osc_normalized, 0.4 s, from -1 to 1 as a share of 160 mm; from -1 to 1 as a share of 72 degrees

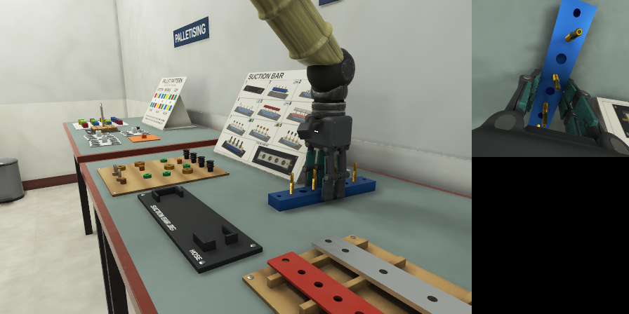R 925 -289 804, 0 1 -100, 20 98 1, 42. Camera 422 -679 1019, 57 79 -24, 81 -59 -2

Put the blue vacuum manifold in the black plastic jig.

[-0.029, 0.008, 0.141, 0.003, 0.000, -0.024, 0.43]
